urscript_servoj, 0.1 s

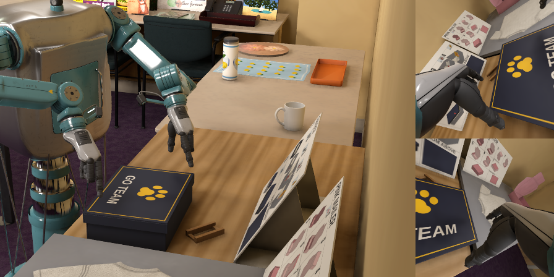R joints 108 61 -116 129 44 -79 103, 469 -285 153, 1 0 -100, 90 -43 1, 71, tips 15 -12 123, 15 106 124, 6 43 74. L joints 60 12 -54 98 29 -85 35, 538 -5 150, 1 -1 -100, -91 42 -2, 72, tips 15 13 123, 16 -106 124, 6 -43 74. Torso joints 285. Base. Camera 1501 -1312 865, -51 77 -38, 83 56 2
servoj([1.8777, 1.0632, -2.0166, 2.2536, 0.7682, -1.3773, 1.7987]) # right
rq_move(65) # right
set_thumb([0.015, -0.012, 0.123]) # right
set_index([0.015, 0.106, 0.124]) # right
set_middle([0.006, 0.043, 0.074]) # right
servoj([1.0399, 0.2027, -0.9439, 1.7036, 0.5009, -1.4840, 0.6163]) # left
rq_move(63) # left
set_thumb([0.015, 0.013, 0.123]) # left
set_index([0.016, -0.106, 0.124]) # left
set_middle([0.006, -0.043, 0.074]) # left
set_torso([0.285])
set_base([0.000, 0.000, 0.0000])

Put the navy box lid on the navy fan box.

servoj([2.0273, 1.1222, -2.0006, 2.3331, 0.9029, -1.4419, 1.7374]) # right
rq_move(64) # right
set_index([0.015, 0.106, 0.123]) # right
servoj([1.1151, 0.1804, -0.9139, 1.7796, 0.5503, -1.6213, 0.6526]) # left
set_thumb([0.016, 0.013, 0.123]) # left
set_index([0.015, -0.106, 0.124]) # left
set_torso([0.278])
set_base([0.000, 0.000, 0.0001])
